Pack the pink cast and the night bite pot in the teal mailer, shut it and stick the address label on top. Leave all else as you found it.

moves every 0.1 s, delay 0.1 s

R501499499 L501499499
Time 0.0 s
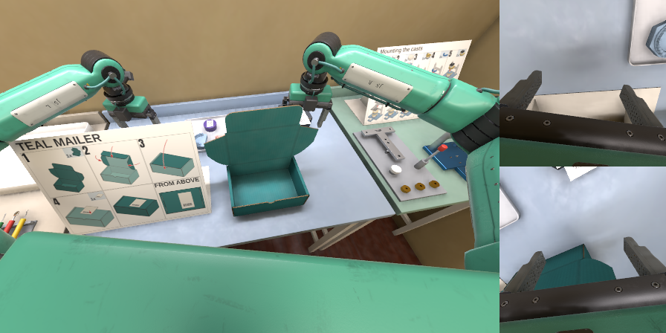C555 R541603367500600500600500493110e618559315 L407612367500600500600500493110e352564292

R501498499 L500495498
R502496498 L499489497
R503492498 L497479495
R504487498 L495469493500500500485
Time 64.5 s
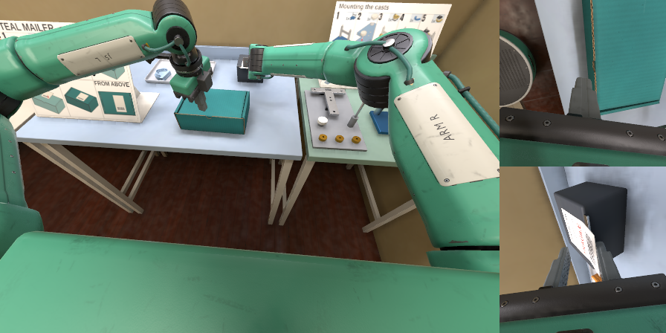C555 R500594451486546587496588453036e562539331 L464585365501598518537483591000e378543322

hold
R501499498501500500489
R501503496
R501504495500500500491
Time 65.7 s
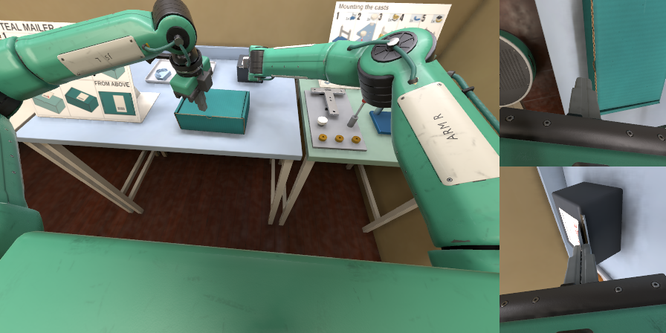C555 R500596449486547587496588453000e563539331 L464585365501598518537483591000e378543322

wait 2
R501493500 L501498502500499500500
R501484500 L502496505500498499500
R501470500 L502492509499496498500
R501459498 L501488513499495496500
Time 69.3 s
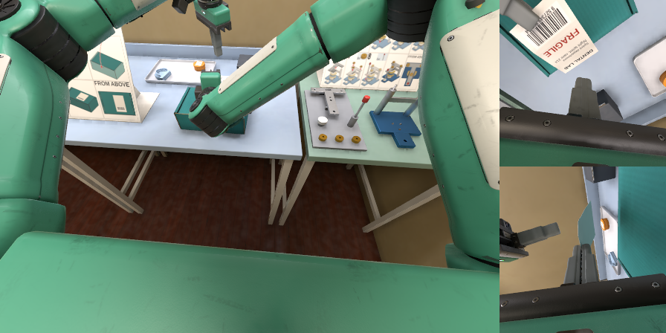C555 R472576386490517598498598483000e550508321 L473566409501599513438491578000e411531336

R501509498
R501513497
R501514496499500500500
R501515494498500501500
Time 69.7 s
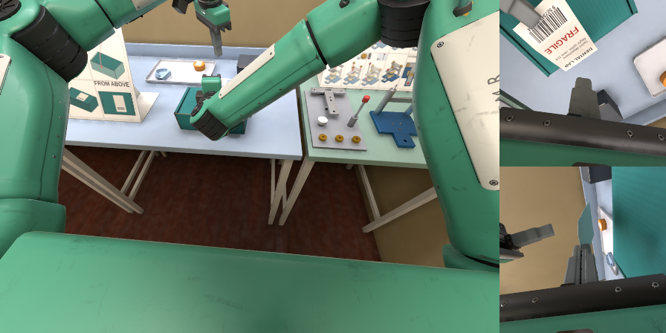C555 R472580386490517598498598482000e548511322 L473567409501599513438491578000e411531336

R501515492497500501500 L501499498
R500515491495500501500e499507503 L501503494
R500516491494500501500e498505502 L500509489500499500500
R500517491494500501500e500507503 L498521485
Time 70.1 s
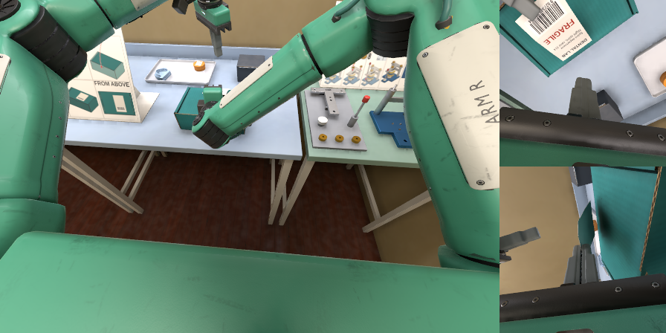C555 R472588382490524597497597475000e548514323 L473569407501599513438491578000e409532336

R500516492494500500500 L498532483
R500514494495500500500 L499540486
R501511496 L500542490
R501506497 L501538494
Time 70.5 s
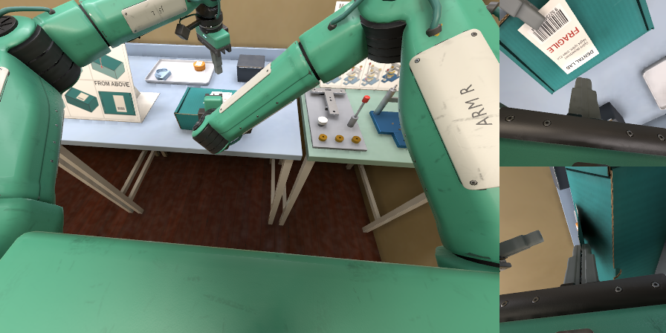C555 R472594380490530595496595469000e548517324 L473585402501599513437491577000e403539335

L500533497
L500524498
L501516498
L501507498
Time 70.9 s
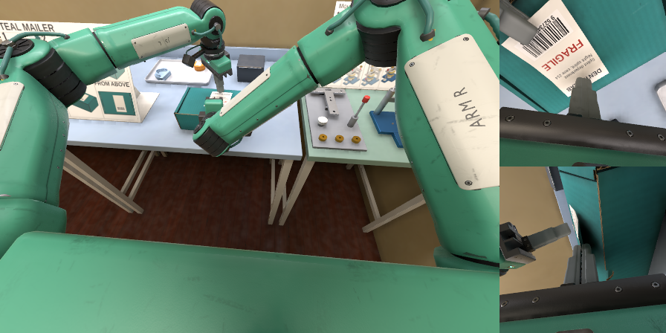C555 R472595380490530595497595469000e548517324 L472596402501599513437491577000e401545335

L501501499
hold
hold
hold
L501500499
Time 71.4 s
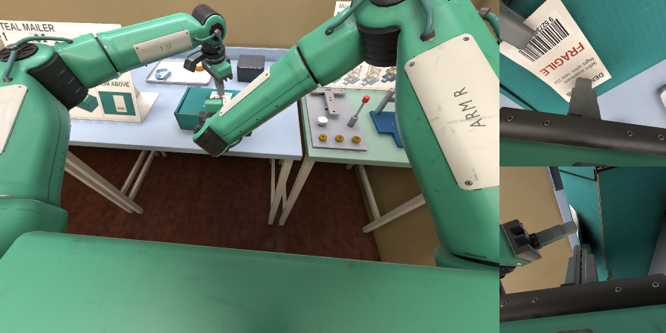C555 R471595380490530595497595469000e548517325 L472597402501599513437491577000e401545335

L501501499
L501502499
L501502499
L501503499
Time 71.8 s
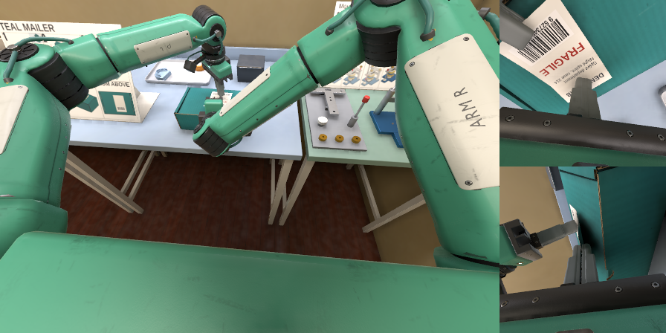C555 R471595380490530595497595469000e548517325 L472597402501599513437491577000e401546335

hold
hold
L501502499
hold
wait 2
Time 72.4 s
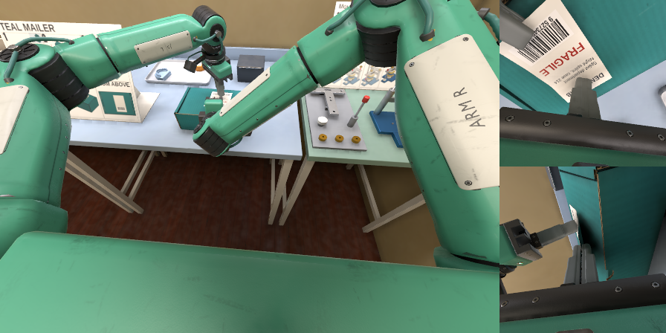C555 R471595380490530595497595469000e548517325 L472597402501599513437491577000e401546335

R501499499500500500518
hold
hold
hold
